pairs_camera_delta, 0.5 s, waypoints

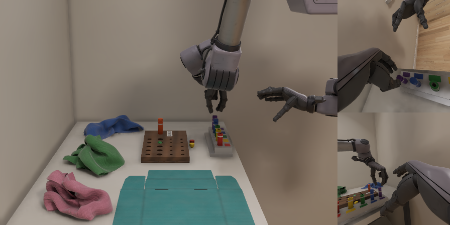R 360 -23 1667, -89 44 5, -36 -78 52, 96, tips 15 -12 123, 26 105 124, 5 106 125, -16 106 122, -40 102 103. L 173 -14 1704, 0 97 25, -79 16 -60, 27, tips 15 -26 124, 22 -68 125, 5 -68 125, -11 -40 66, -27 -37 59. Base. Camera 533, 0 -97 -25

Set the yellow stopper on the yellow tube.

R: position x=+0 y=+0 z=+0 thumb thumb_x=+0 thumb_y=+0 thumb_z=+0 index index_x=+0 index_y=+0 index_z=+0 ring ring_x=+0 ring_y=+0 ring_z=+0 | L: position x=+0 y=+0 z=+0 rotation rx=-0.1 ry=+0.0 rz=-0.1 grip=+35 thumb thumb_x=+0 thumb_y=+35 thumb_z=+0 index index_x=+3 index_y=-35 index_z=+0 middle middle_x=+0 middle_y=+24 middle_z=-41 ring ring_x=+0 ring_y=+0 ring_z=+0 little little_x=+0 little_y=+0 little_z=+0
